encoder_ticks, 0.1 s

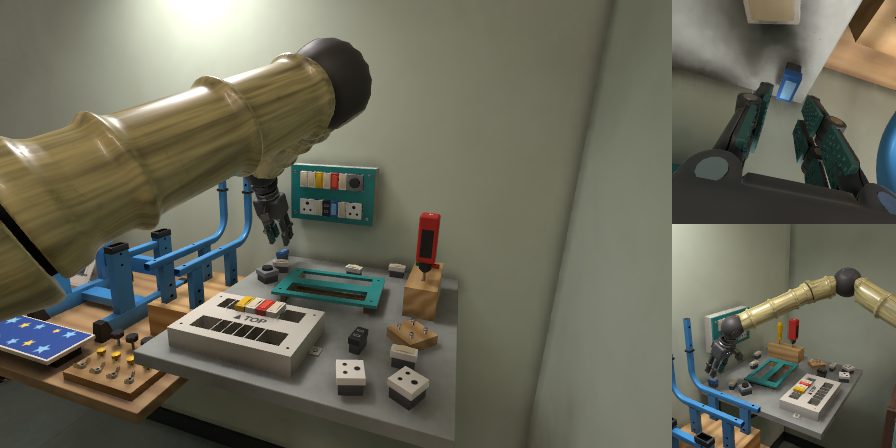R joints 113 13 57 83 -88 -51 -120, 923 77 87, 46 9 -89, -19 98 0, 35. Torso joints 584. Base. Camera 103 -576 394, 84 48 -25, 50 -87 3
3338,2194,2696,2993,1048,1464,687,35,584,0,0,2048

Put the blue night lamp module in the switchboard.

3339,2195,2694,2996,1042,1469,692,35,584,0,0,2048
